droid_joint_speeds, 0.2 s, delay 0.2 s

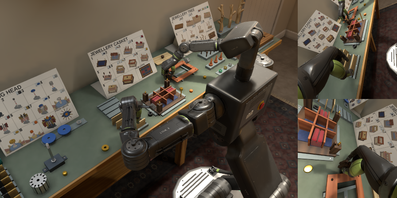R joints 78 37 -92 71 106 -47 -40, 583 -147 46, 2 -1 -100, 45 90 0, 11, tips 15 27 125, 15 62 126, 6 44 75, -10 40 66, -21 39 59. L joints 73 87 -80 125 95 -48 -16, 371 279 124, -1 -1 -100, -64 77 0, 18, tips 15 -24 124, 15 -70 126, 7 -43 74, -10 -40 66, -22 -39 60. Torso joints 395. Base. Camera -391 886 1125, 56 -50 -67, -67 -74 -1

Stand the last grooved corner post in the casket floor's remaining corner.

[0.17, 0.07, 0.04, 0.16, -0.03, -0.15, 0.17, 1.00, 0.000, 0.014, 0.000, -0.001, -0.013, -0.002, 0.000, 0.001, -0.005, 0.000, 0.000, -0.006, 0.005, -0.005, -0.005, 0.00, 0.00, 0.00, 0.00, 0.00, 0.00, 0.00, 0.81, 0.000, 0.000, 0.000, 0.000, 0.000, 0.000, 0.000, 0.000, 0.000, 0.000, 0.000, 0.000, 0.000, 0.000, 0.000, 0.000, 0.000, 0.000, 0.00]
